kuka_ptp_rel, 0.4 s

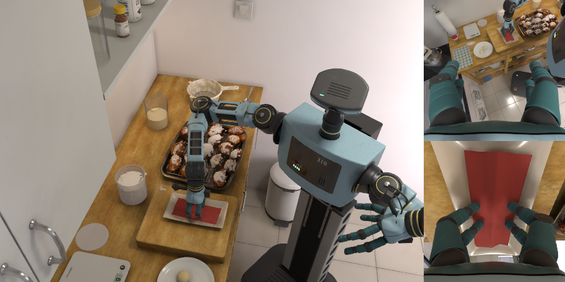R joints 48 73 -61 122 -105 87 13, 386 -288 971, 0 0 -100, -83 -56 0, 44, tips 19 -31 131, 19 29 130, -19 27 131, -19 -28 131. L joints 64 82 -12 109 -42 96 -122, 345 263 1383, 24 -73 -64, -97 -22 -11, 112, tips 19 66 131, 19 -66 131, -19 -66 131, -19 66 131. Torso joints 789. Base. Camera 1018 428 2219, -52 -52 -68, -72 69 1

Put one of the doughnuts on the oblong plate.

R: PTP_REL {A1 2.98, A2 0.84, A3 2.69, A4 1.65, A5 3.98, A6 4.22, A7 0.40}
R: GRIP(27.1)
R: SET_thumb({thumb_x 0.0, thumb_y 1.0, thumb_z -0.5})
R: SET_index({index_x 0.0, index_y -1.3, index_z -0.6})
R: SET_middle({middle_x 0.0, middle_y -1.6, middle_z -0.5})
R: SET_ring({ring_x 0.0, ring_y 1.7, ring_z -0.4})
L: PTP_REL {A1 -0.06, A2 0.08, A3 0.03, A4 0.01, A5 0.06, A6 -0.03, A7 -0.05}
